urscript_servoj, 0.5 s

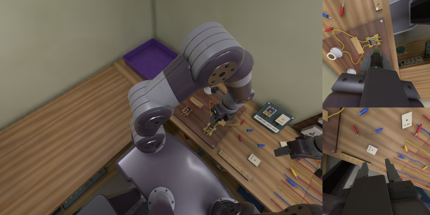R joints 9 14 22 103 0 41 -45, 422 -250 172, 1 0 -100, 59 -81 1, 52. L joints -26 8 28 108 0 36 -92, 359 44 159, 0 0 -100, -88 48 0, 30. Torso joints 706. Base. Camera -13 46 749, 34 34 -88, 71 -70 0
servoj([0.1638, 0.2473, 0.3790, 1.7964, -0.0062, 0.7096, -0.7861]) # right
rq_move(115) # right
servoj([-0.4523, 0.1381, 0.4889, 1.8794, -0.0041, 0.6353, -1.6105]) # left
rq_move(174) # left
set_torso([0.706])
set_base([0.000, 0.000, 0.0000])

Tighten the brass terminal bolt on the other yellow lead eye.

servoj([-0.4592, 0.1404, 0.4927, 1.8781, -0.0007, 0.6268, -2.7491]) # left
rq_move(199) # left
set_base([0.000, 0.000, 0.0002])
